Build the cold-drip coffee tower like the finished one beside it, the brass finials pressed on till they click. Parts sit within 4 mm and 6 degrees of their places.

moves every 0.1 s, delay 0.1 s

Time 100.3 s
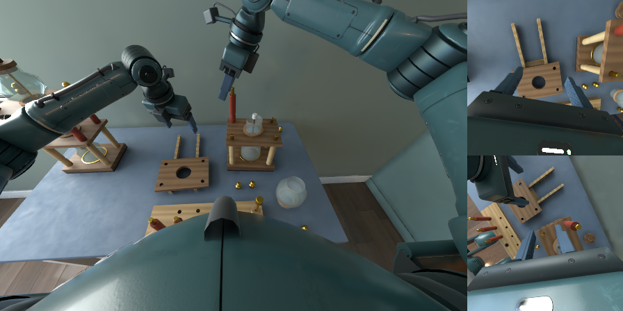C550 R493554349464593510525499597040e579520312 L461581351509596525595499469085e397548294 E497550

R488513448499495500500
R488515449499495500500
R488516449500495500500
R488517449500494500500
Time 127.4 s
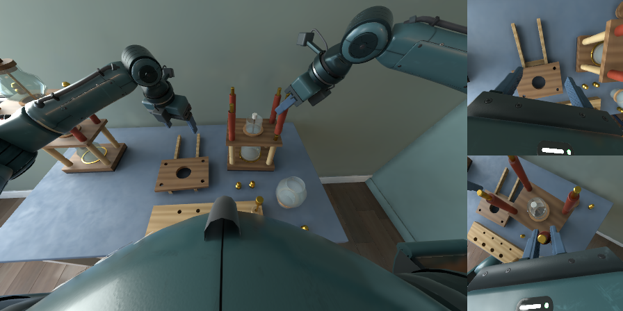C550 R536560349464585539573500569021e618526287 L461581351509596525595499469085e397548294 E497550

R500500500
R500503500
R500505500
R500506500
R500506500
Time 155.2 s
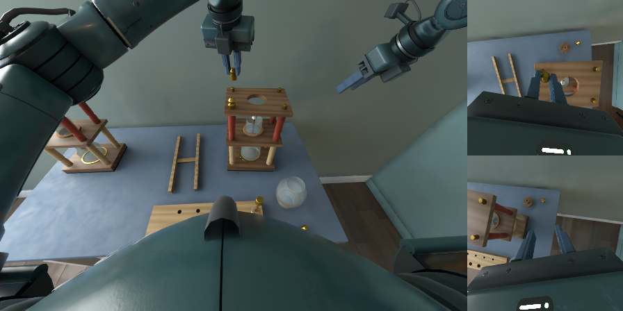C550 R583550359479585548592500538040e629527270 L503546370511593534596499471018e440520310 E497550

L500510501
L500507500
hold
hold
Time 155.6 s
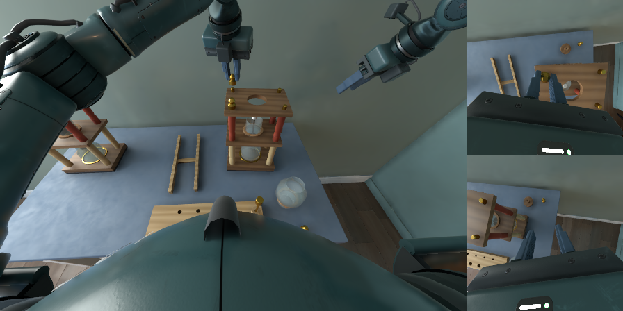C550 R583551359480585548592500538040e629527270 L503549370511593534596499471018e439522310 E497550

L500500500
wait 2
L500501500500500500490
L499503500
L499505499
L500506499
L500506500
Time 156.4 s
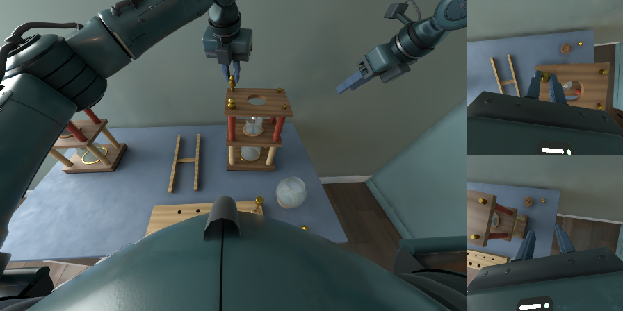C550 R583551359480585548592500538040e629527270 L503550370511593534596499471018e438523310 E497550

L500506500
L500506500
L500505500
L500505500
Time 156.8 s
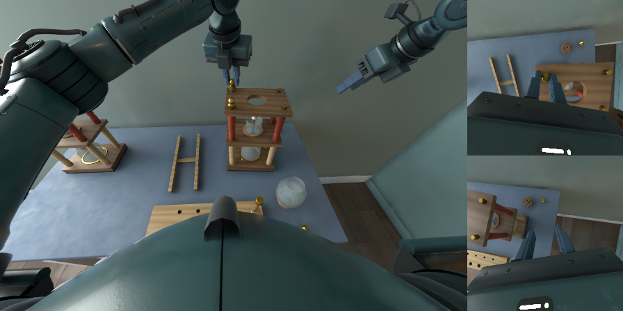C550 R583551359480585548592500538040e629527270 L503553370511593534596499471018e438525311 E497550

L500505500
hold
hold
L500503500
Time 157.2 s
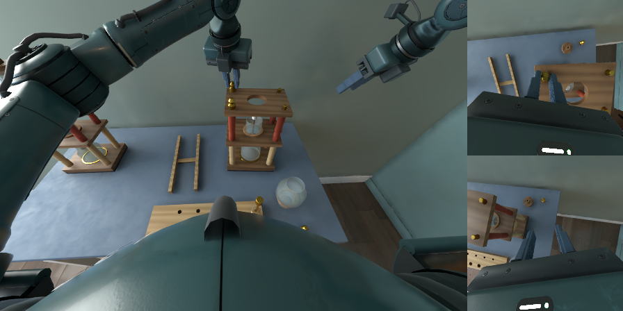C550 R583551359479585548592500538040e629527270 L503554370511593534596499471018e438525311 E497550

L500505500
L500507500
L500510500
L500512500
L500515501
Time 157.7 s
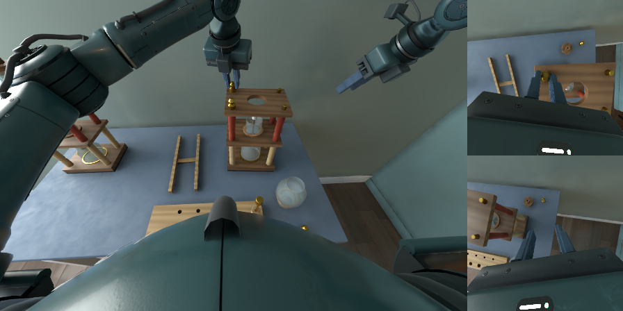C550 R583551359480585549592500538040e629527270 L503554370512593536596499471018e437526311 E497550

L500517501
L499518501
L499520501
L500522501
